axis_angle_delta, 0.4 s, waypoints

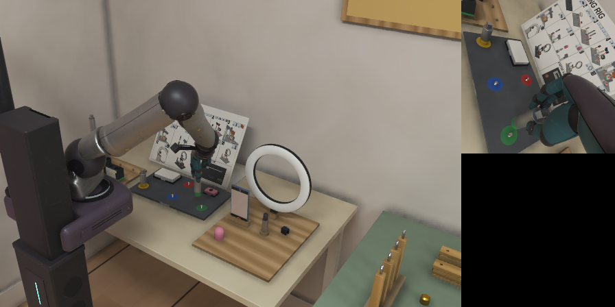R 478 -66 884, 0 1 -100, 67 74 1, 17, tips 15 29 124, 24 60 126, 6 62 125, -10 42 56, -22 42 51. Base. Camera -679 -1016 1781, 72 50 -47, 58 -81 2

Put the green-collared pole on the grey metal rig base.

position: -0.2 -2.0 -2.8; rotation: -0.66 0.48 -0.59 0.8; gripper: 0.2; thumb: 0.3 2.0 -0.7; index: -0.2 -1.2 -0.4; middle: 0.0 -0.8 -0.3; ring: 0.0 0.0 0.0; little: 0.1 -0.1 0.1
base: 0.0 0.0 0.0
